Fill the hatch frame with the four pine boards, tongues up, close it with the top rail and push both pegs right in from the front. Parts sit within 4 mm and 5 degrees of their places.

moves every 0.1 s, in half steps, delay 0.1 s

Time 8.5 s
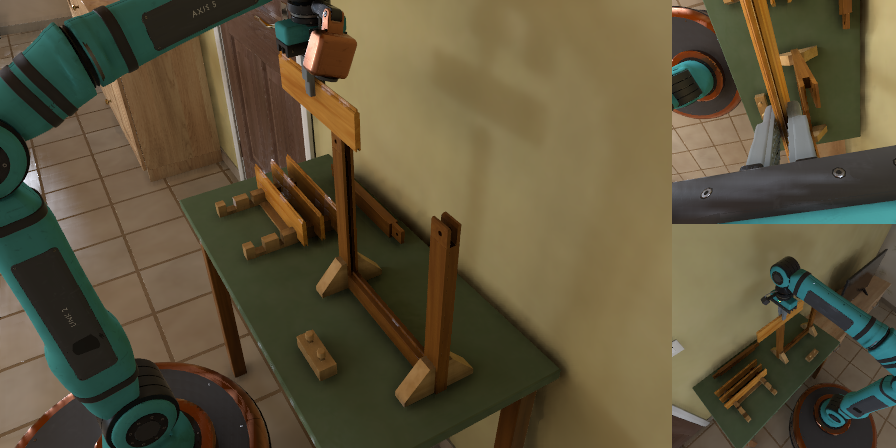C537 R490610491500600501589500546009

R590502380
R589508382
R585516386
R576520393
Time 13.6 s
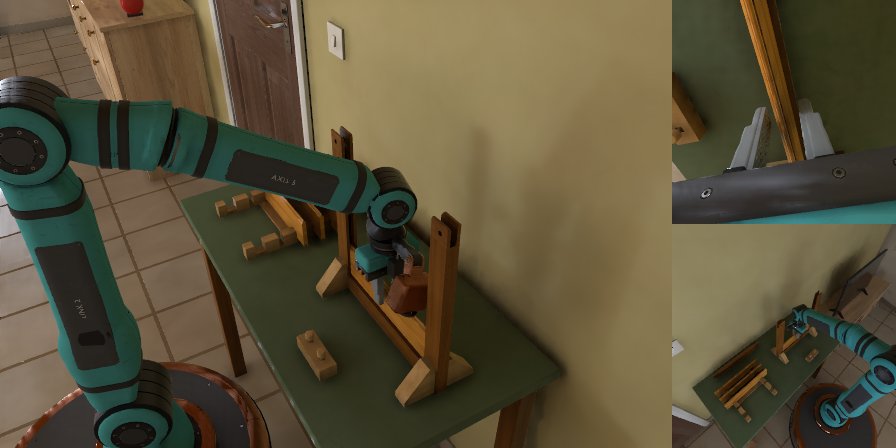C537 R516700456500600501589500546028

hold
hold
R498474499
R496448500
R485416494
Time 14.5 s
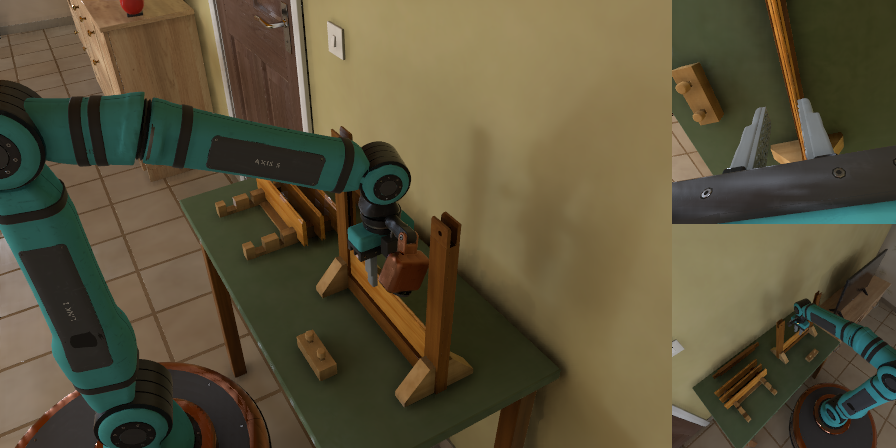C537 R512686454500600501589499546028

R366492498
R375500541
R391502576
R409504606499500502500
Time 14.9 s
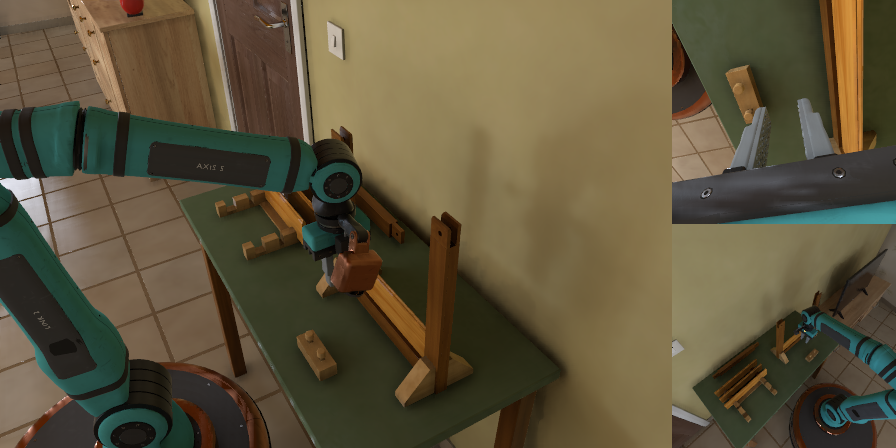C537 R492684453501600501589499546028

R420504621
R427504629
R428504632
R431504635
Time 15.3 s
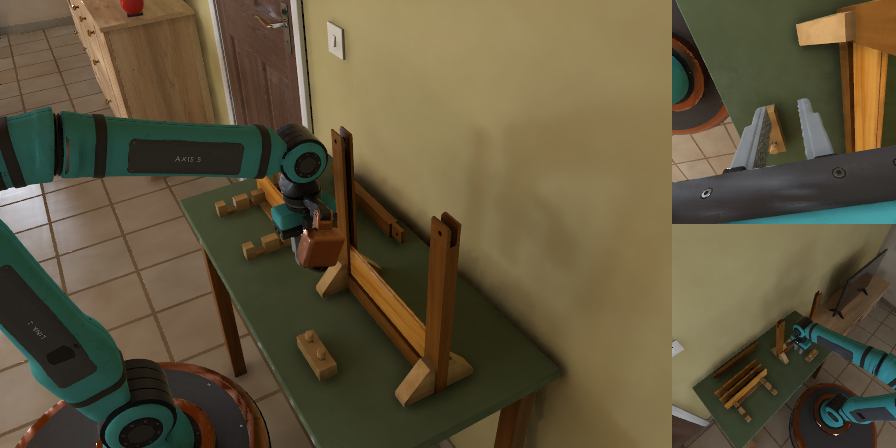C537 R478685470500600499589500545028

R435504637
R440504640
R445506643
R454508645
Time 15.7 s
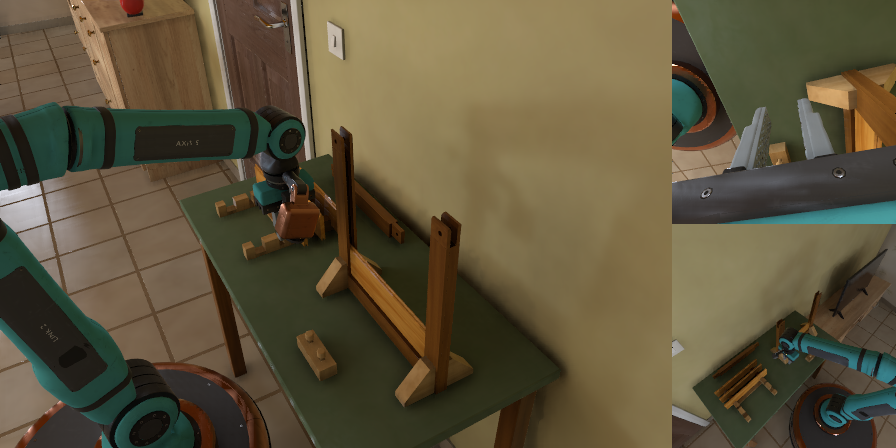C537 R468685492500600499589500545028

R460508646
R468508647
R473508650
R478508650
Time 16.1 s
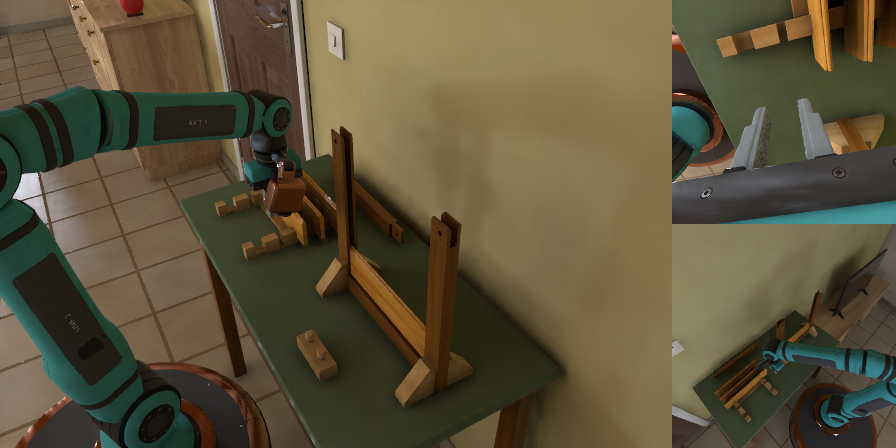C537 R461687515500600499589500545028

R480508649
R481508643
R482508632
R484506606
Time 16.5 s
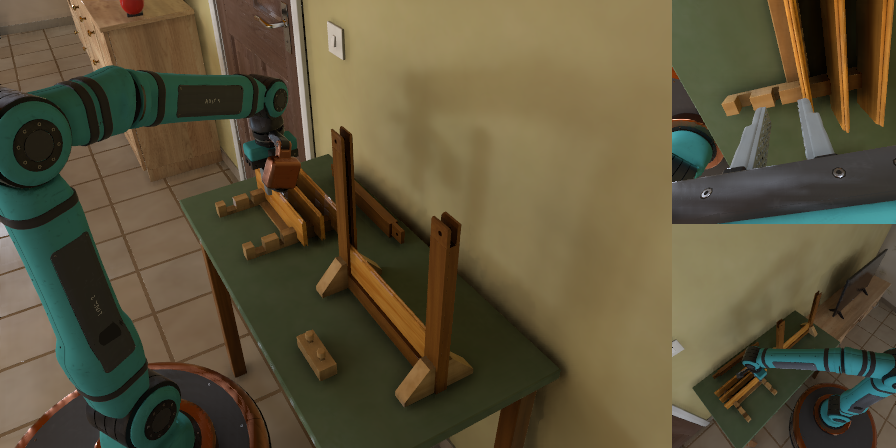C537 R458688538500600499589500545028

R487504579
R492500546
hold
hold
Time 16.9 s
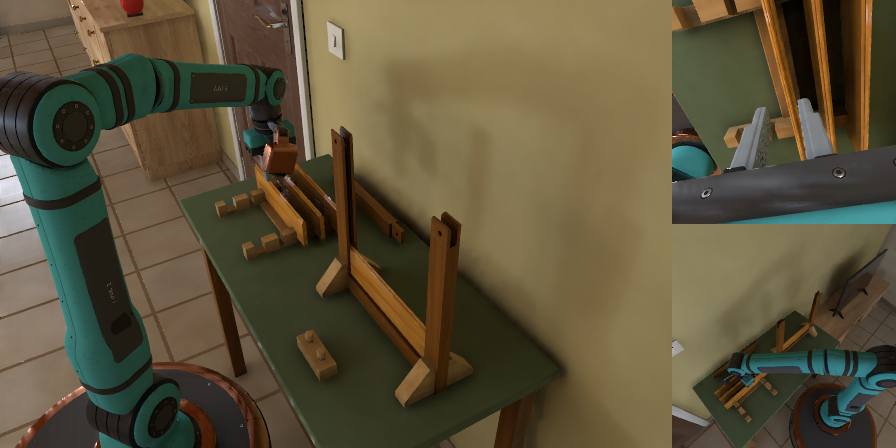C537 R456689553500600500589500546028

R499498502
hold
hold
R500514500
R500530500
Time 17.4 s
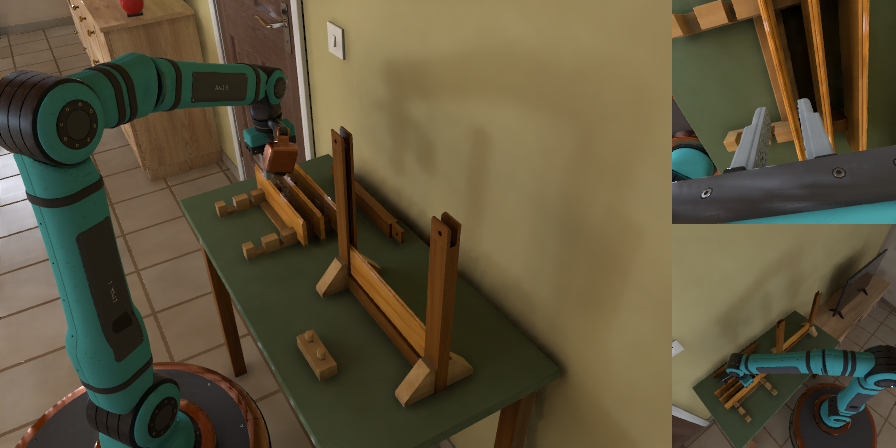C537 R456689554500600500589500546028

R500550500
R499562497
R499568497
R499566497
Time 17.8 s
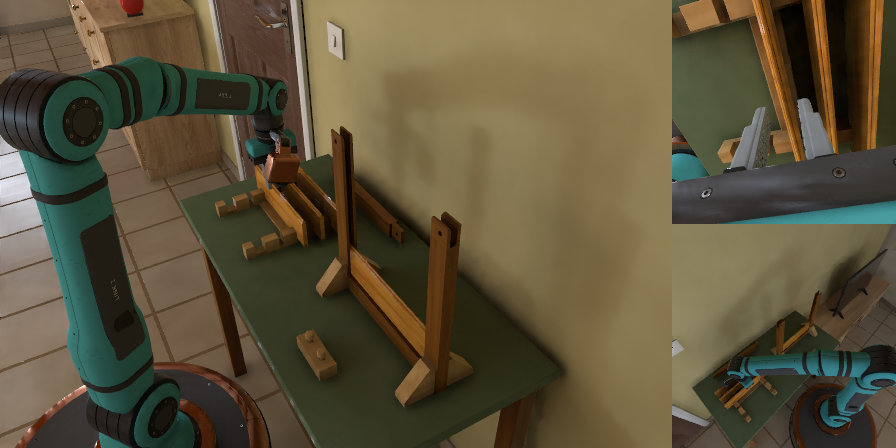C537 R456698554500600500589500546028

R498556499
R498540499
R498522499
R499510497
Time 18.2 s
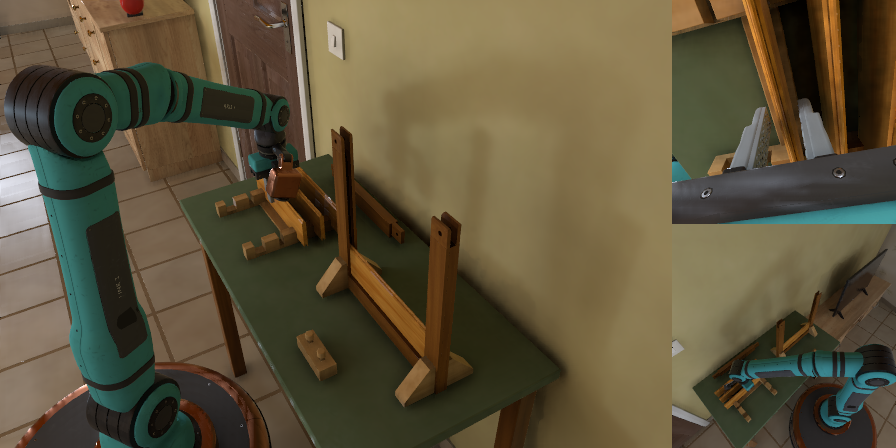C537 R456707554500600500589500546028

hold
R499498497500500500472
hold
hold
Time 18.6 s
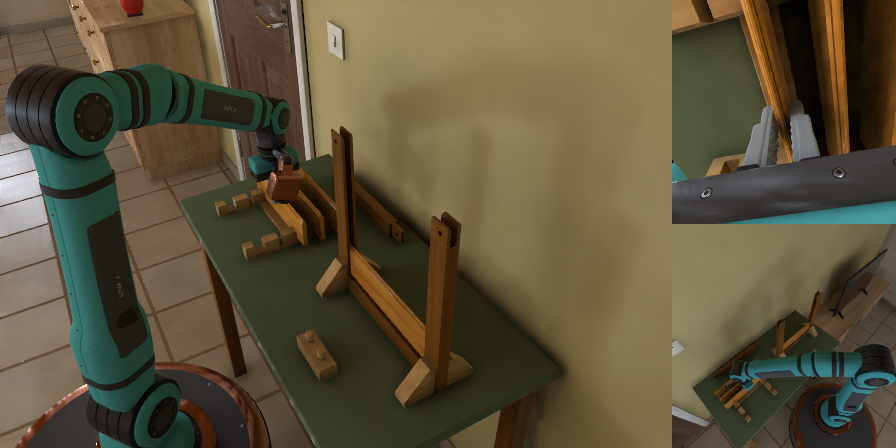C537 R456708554500600500589500546009

hold
hold
R498498499
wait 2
R498474499
R499446497
R500408496
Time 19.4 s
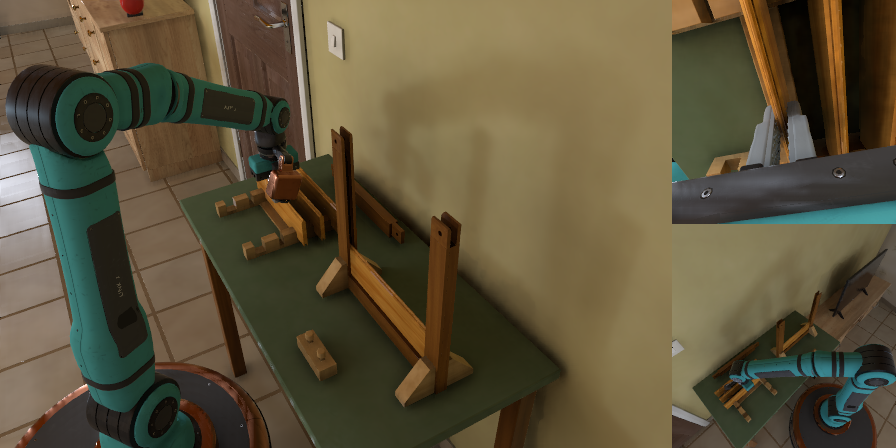C537 R456706554500600500589500546009

R502380492
R507362486
R513356475
R517354466
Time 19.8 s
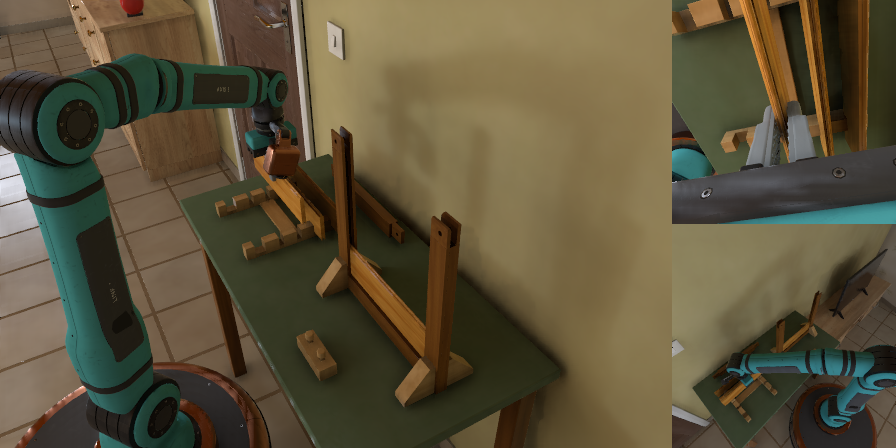C537 R457688553500600500589500546009

R520354461
R524356458
R525356456
R525356456
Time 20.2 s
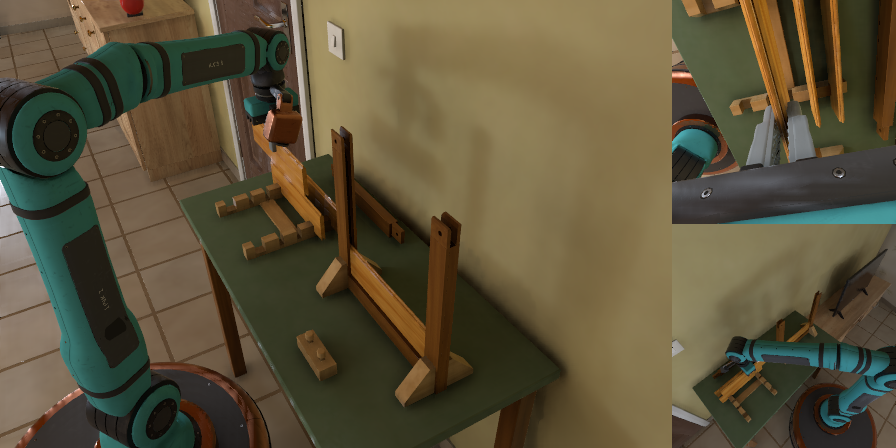C537 R460668548500600500589500546009

R523356456
R523356456
R525356456499498497500
R526356455
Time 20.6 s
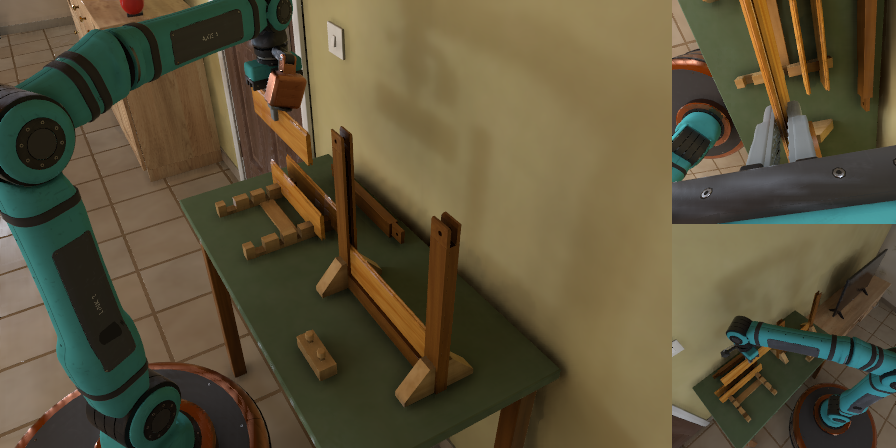C537 R465642540500600500589500546009

R524358454
R529362450500500500500
R534370439
R547396419
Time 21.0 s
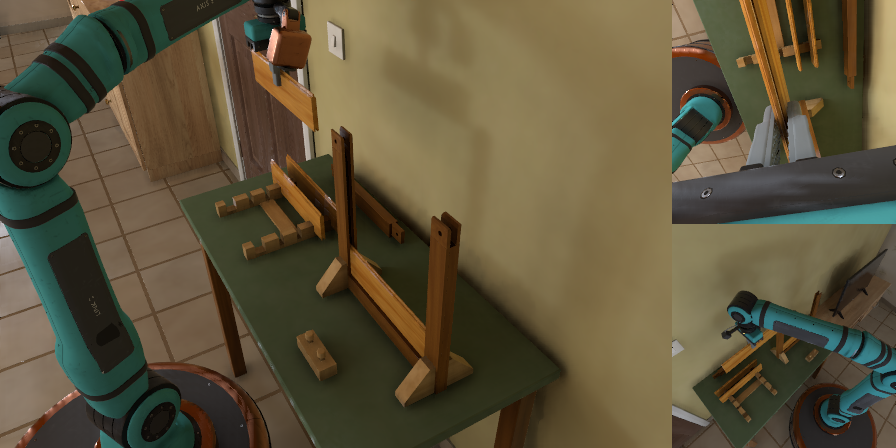C537 R469622534501600500589499546009

R557424399
R568456384
R572478375
R577492371
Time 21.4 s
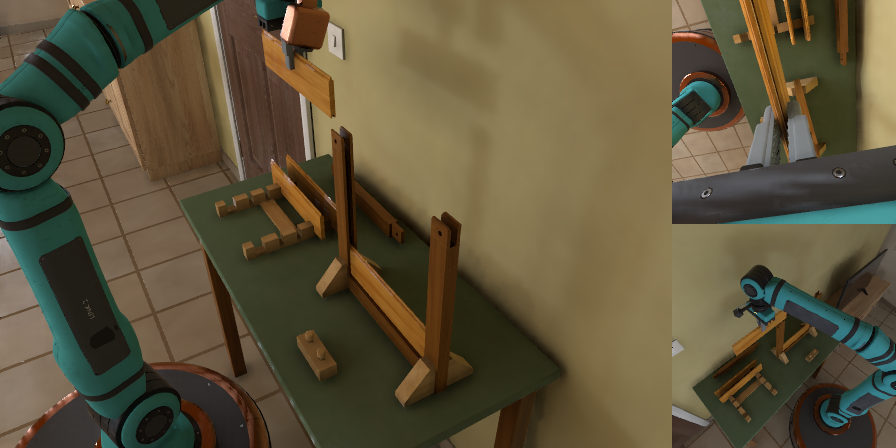C537 R479607517500600501589500546009

R576496368
R576498368
R576498368
R576500368
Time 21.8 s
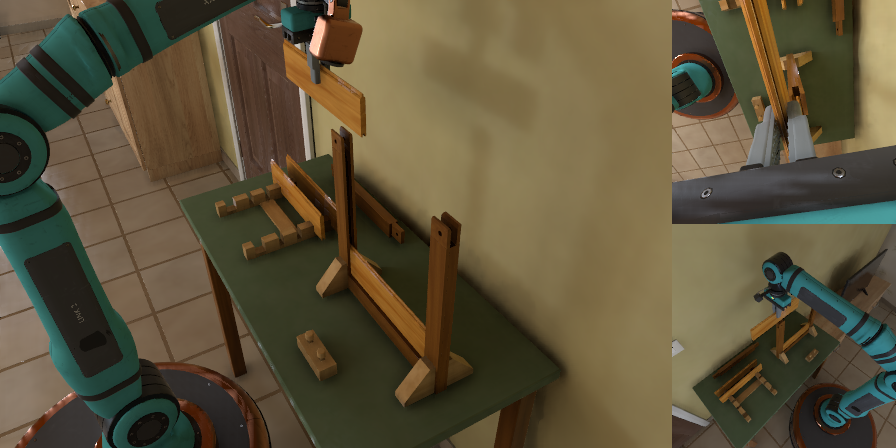C537 R492607497500600501589500546009

R578502369
R576506368
R577514371
R572524377
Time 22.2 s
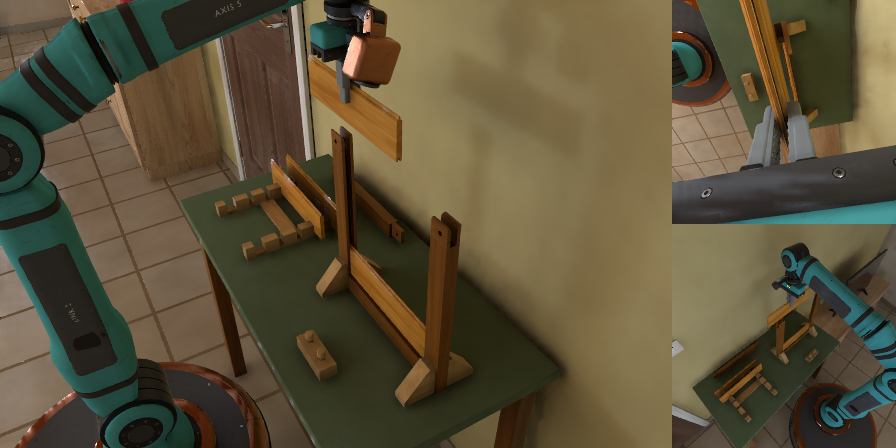C537 R504607476500600501589500546009

R566534388
R551532412
R535528437
R520518463
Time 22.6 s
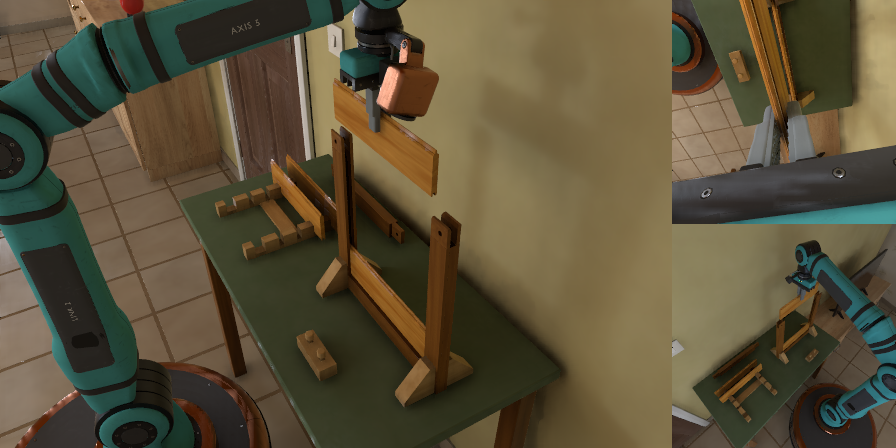C537 R515612459500600501589500546009

hold
hold
hold
hold
R498506499
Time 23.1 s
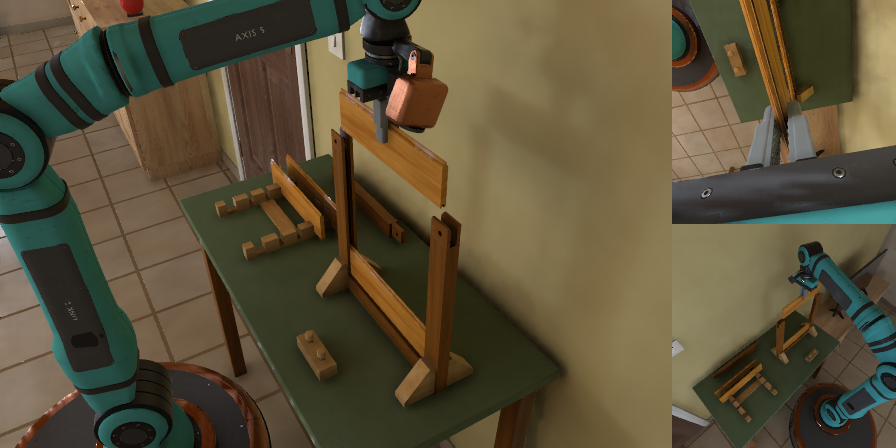C537 R516614456500600500589500546009

R498516499502502501500
R498526499
R498532499
R498544499
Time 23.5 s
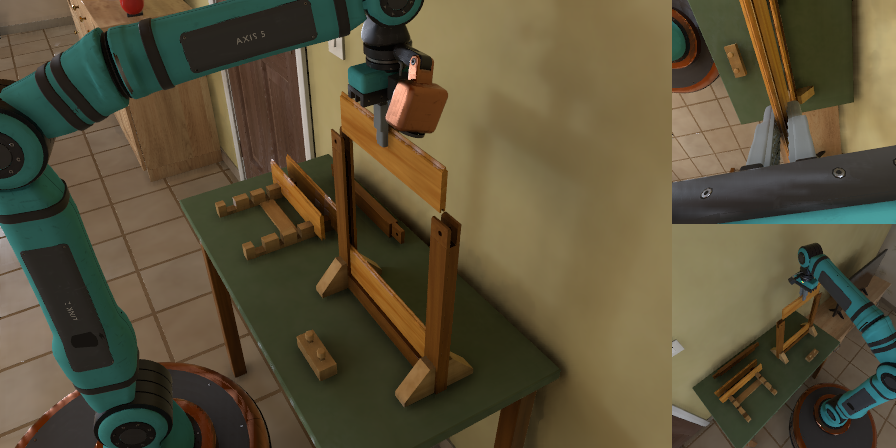C537 R517616456500600500589500546009

R497554501
R497566501
R498576499
R498586499
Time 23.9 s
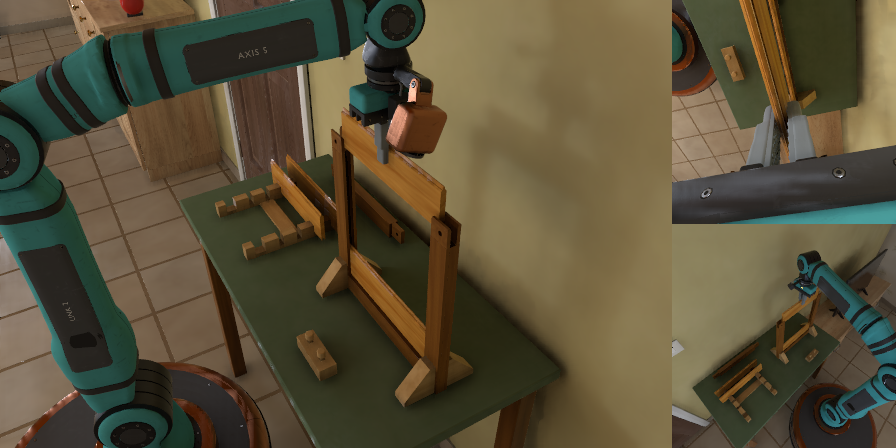C537 R517625456500600501589500545009

R498596499
R498608499
R498620499
R498628499
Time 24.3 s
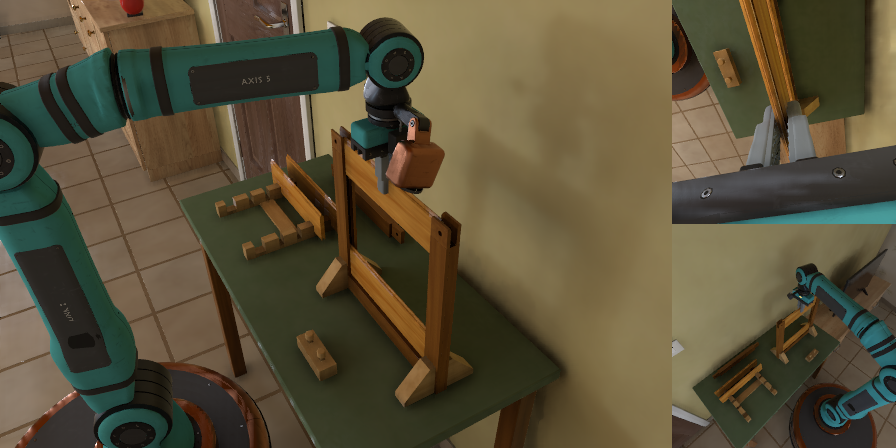C537 R517640456500600501589500545009

R497632501
R497632501
R497626501
R498610499
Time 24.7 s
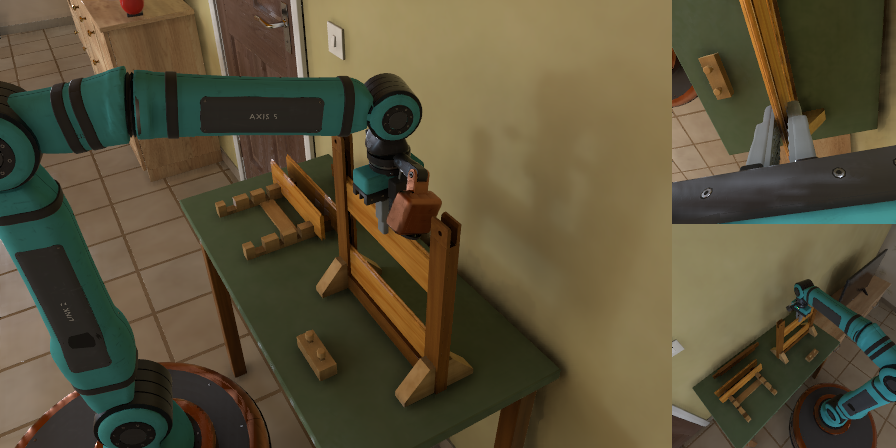C537 R517662456499600501589500545009

R498588499
R496562498
R498542499
R498530499
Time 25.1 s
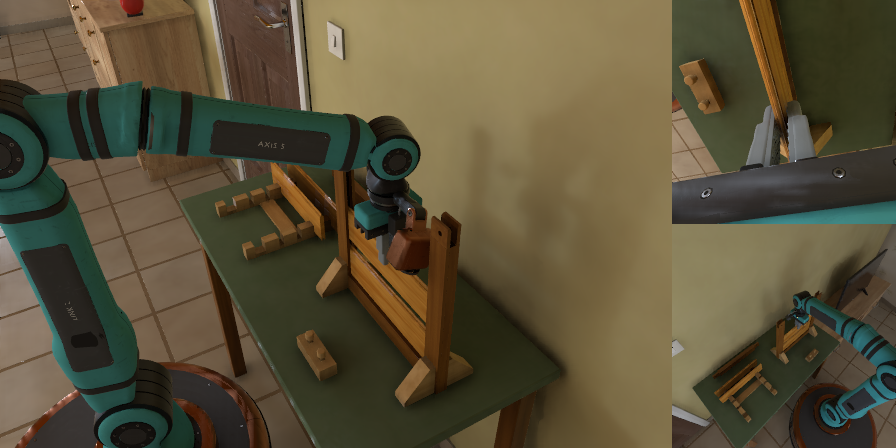C537 R517678456500600501589500546009

R498522499
R498514499
hold
R497504501
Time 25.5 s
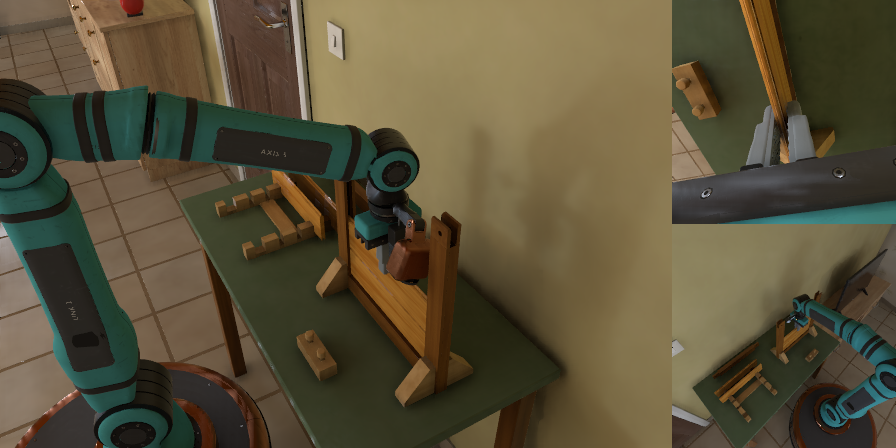C537 R517682456500600501589500545009

hold
hold
R498504499500500500519
R498502499
R498498499
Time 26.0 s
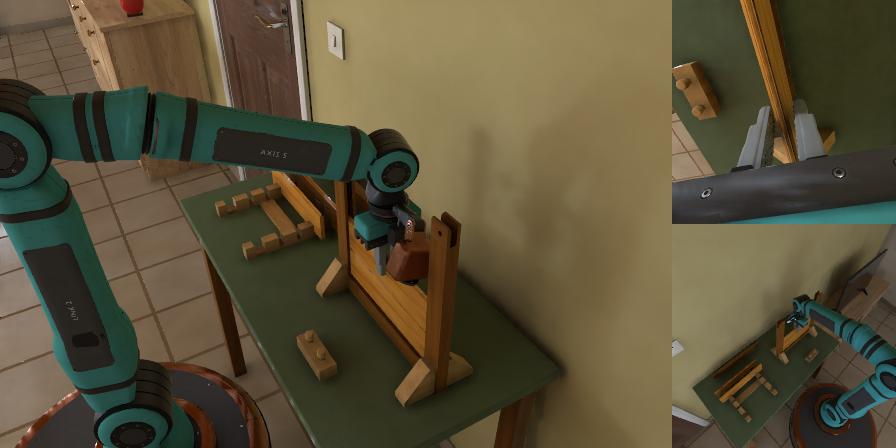C537 R517683456500600501589500545028

R497492501
R497492501
hold
hold
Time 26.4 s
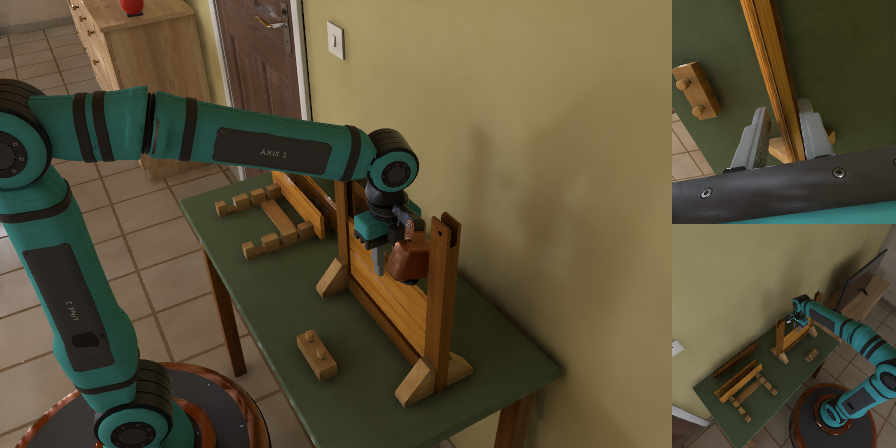C537 R517682456500600501589500545028

hold
R498476499
R496450498
R488418494
R471402487
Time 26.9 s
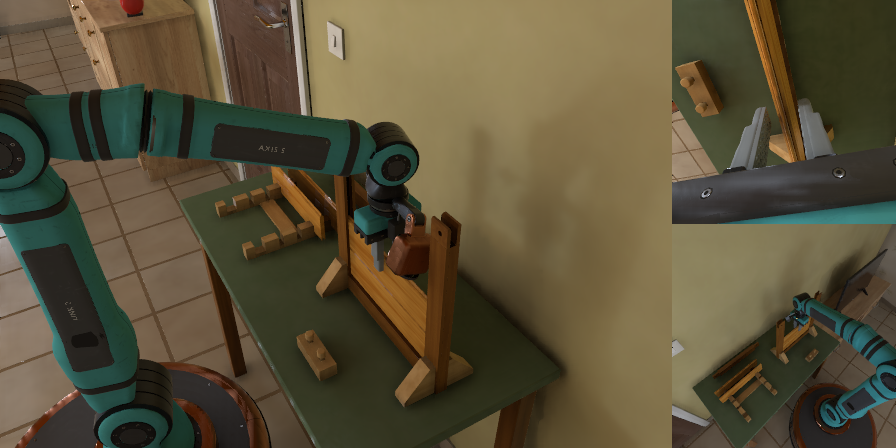C537 R516678456500600501589500545028

R437418474
R404448464
R378478471
R368496490
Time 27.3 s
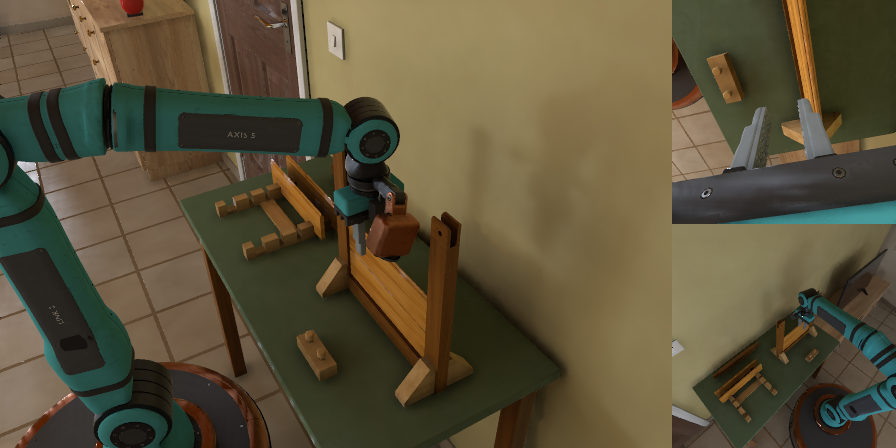C537 R506666452500600501589499545028

R374508530
R390514565
R408518597
R421520615
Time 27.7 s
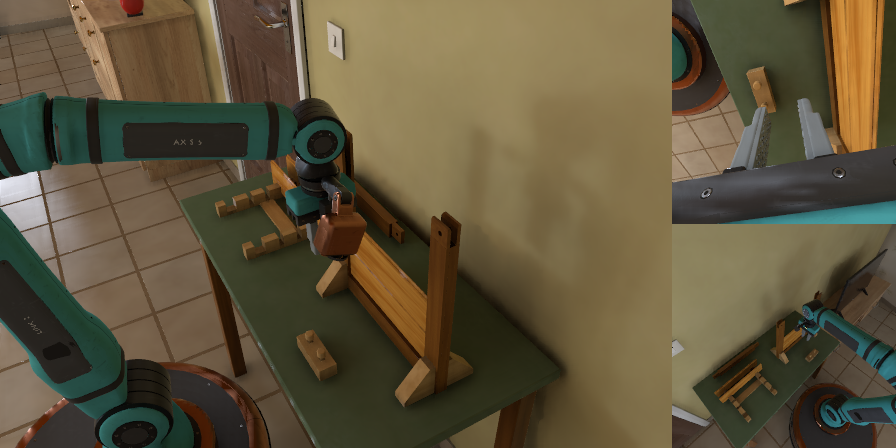C537 R489667455500600500589499545028

R428520623
R431520626
R433520627
R436522631
